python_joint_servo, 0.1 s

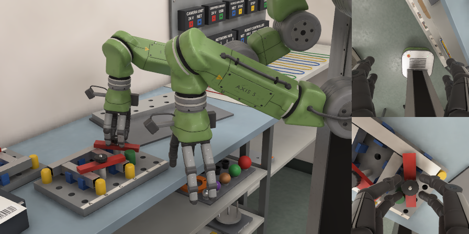R joints 10 -31 81 55 137 123 -123, 471 -268 86, 10 -3 -99, -34 -94 0, 31, tips 19 -24 146, 18 24 147, -18 23 146, -18 -24 147. L joints -17 -47 90 74 111 158 -142, 373 109 154, 0 0 -100, 0 -100 0, 126, tips 18 74 147, 18 -74 147, -18 -74 147, -18 74 147. Torso joints 781. Base. Camera 603 868 606, -24 -90 -38, -96 26 -2
right.servo_j([0.170, -0.535, 1.407, 0.963, 2.384, 2.144, -2.140])
right.gripper.move(0.031)
right.move_thumb(0.019, -0.024, 0.146)
right.move_index(0.018, 0.024, 0.147)
right.move_middle(-0.018, 0.023, 0.146)
right.move_ring(-0.018, -0.024, 0.147)
left.servo_j([-0.293, -0.827, 1.562, 1.296, 1.941, 2.758, -2.479])
left.gripper.move(0.126)
left.move_thumb(0.018, 0.074, 0.147)
left.move_index(0.018, -0.074, 0.147)
left.move_middle(-0.018, -0.074, 0.147)
left.move_ring(-0.018, 0.074, 0.147)
torso.move(0.781)
base.move(0.000, 0.000, 0.000)

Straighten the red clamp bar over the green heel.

right.servo_j([0.170, -0.536, 1.403, 0.964, 2.389, 2.138, -2.140])
right.gripper.move(0.032)
right.move_thumb(0.019, -0.024, 0.147)
right.move_index(0.018, 0.023, 0.147)
right.move_middle(-0.018, 0.024, 0.146)
right.move_ring(-0.018, -0.024, 0.146)
left.servo_j([-0.293, -0.829, 1.563, 1.298, 1.941, 2.758, -2.479])
